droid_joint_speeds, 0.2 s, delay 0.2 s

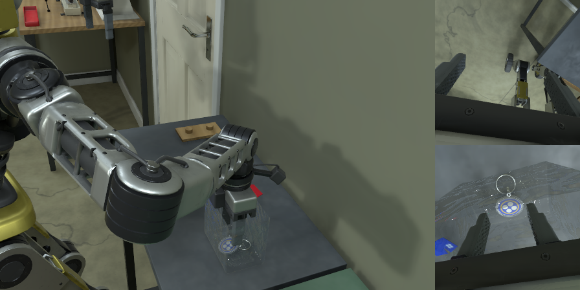R joints 108 95 -123 119 -99 77 -134, 307 -414 51, 0 0 -100, -34 -94 0, 52. L joints -30 130 36 104 123 -81 34, 413 299 261, 0 0 -100, 0 -100 0, 110. Torso joints 404. Base. Camera -170 -888 672, 57 63 -53, 76 -65 4

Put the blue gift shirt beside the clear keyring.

[0.16, 0.10, 0.37, 0.10, 0.22, 0.49, -0.04, 0.53, 0.00, 0.00, 0.00, 0.00, 0.00, 0.00, 0.00, 0.00, 0.000, 0.000, 0.000, 0.00]
